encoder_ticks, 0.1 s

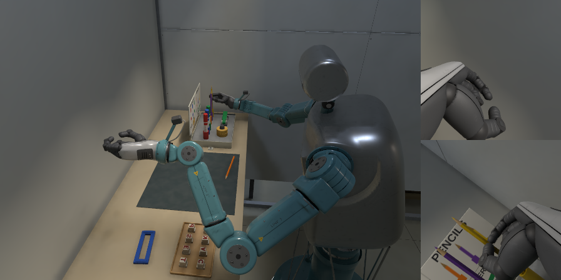R joints 53 42 5 35 136 -52 -12, 688 -539 136, 62 76 18, 77 -64 5, 0, tips 18 37 106, 19 54 107, 6 45 64. L joints 60 34 -15 114 0 -65 128, 695 310 358, 90 -43 6, -43 -90 2, 7, tips 18 -31 106, 18 -63 108, 6 -44 74. Torso joints 158. Base. Camera 213 941 776, 27 -82 -50, -95 -30 -1
2655,2528,2108,2449,3601,1460,1910,0,18,37,106,19,54,107,6,45,64,2732,2436,1878,3344,2048,1311,3500,7,18,-31,106,18,-63,108,6,-44,74,158,0,0,2048

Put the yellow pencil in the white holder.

2674,2520,2111,2402,3599,1435,1881,0,17,39,105,20,50,105,6,45,64,2732,2435,1877,3344,2048,1311,3500,7,18,-31,107,18,-63,108,6,-44,74,158,0,0,2048
